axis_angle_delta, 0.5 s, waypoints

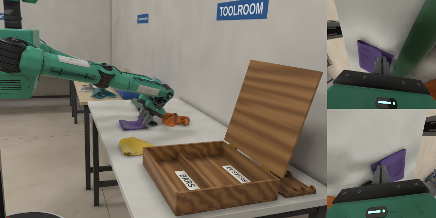R 680 20 883, -49 16 -86, -87 -2 49, 3. L 678 139 885, -48 -18 -86, 87 1 -49, 3. Base. Camera 299 -1587 1378, 28 93 -24, 96 -28 4

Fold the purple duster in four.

right position: 0.0 -0.1 0.0; rotation: 0.43 -0.90 0.07 0.9; gripper: 2.4
left position: 0.1 -0.1 0.0; rotation: -0.18 -0.98 0.03 0.7; gripper: 2.4
base: 0.0 0.0 0.0
